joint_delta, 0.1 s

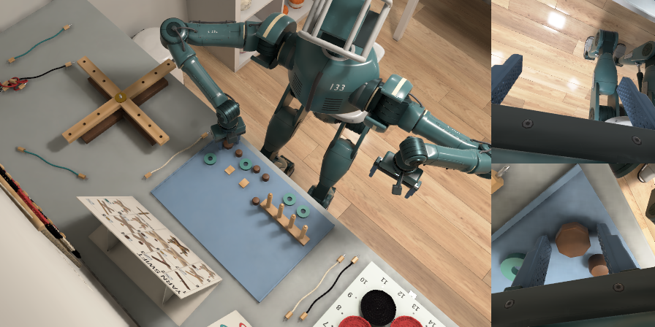R joints 104 53 -120 132 -96 70 20, 328 -196 825, 0 0 -100, -84 54 0, 54. L joints 125 91 -90 135 -63 114 -130, 248 343 1030, -1 0 -100, 0 -100 0, 110. Torso joints 322. Base. Camera 1019 303 2370, -38 -23 -89, -57 82 3

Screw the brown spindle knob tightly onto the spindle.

R500500500500500500500472 B500500500
